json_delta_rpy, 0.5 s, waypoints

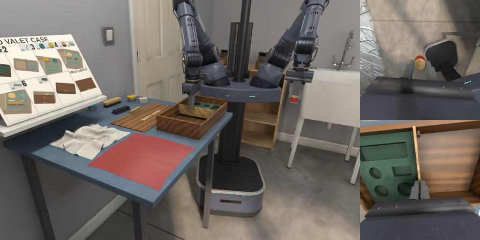R 412 -270 69, 0 0 -100, 93 -36 0, 4. L 373 216 132, 0 0 -100, -43 -90 0, 30. Base. Camera 1495 -207 451, -92 -10 -39, -11 99 1

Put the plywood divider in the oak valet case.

{"right": {"position": {"x": 0.0, "y": 0.7, "z": -13.1}, "grip": 0.00}, "left": {"position": {"x": -0.1, "y": -0.1, "z": 0.1}, "grip": 0.00}}
